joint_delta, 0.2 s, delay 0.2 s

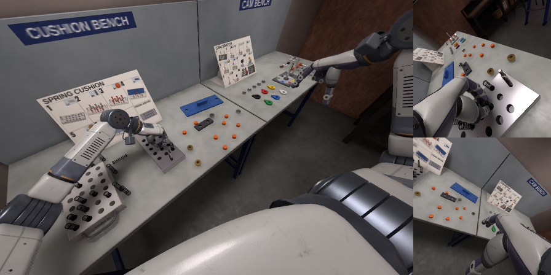R joints -13 69 64 116 83 -106 7, 352 -516 337, 0 0 -100, 100 0 0, 96, tips 15 -12 123, 23 106 124, 6 106 125, -10 41 66, -21 39 60. L joints 58 20 -59 78 79 -71 -39, 578 3 69, 0 0 -100, -12 99 0, 8, tips 15 -35 124, 24 -58 125, 6 -57 125, -10 -43 56, -22 -42 51. Torso joints 720. Base. Camera 120 -32 588, 59 -27 -76, -41 -91 0

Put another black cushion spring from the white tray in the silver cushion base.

R500501499500500500500500t500500500i500500500m500500500r500500500l500500500 L501499500499501499500502t500502500i500499500m500498500r500500500l500500500 B500500500
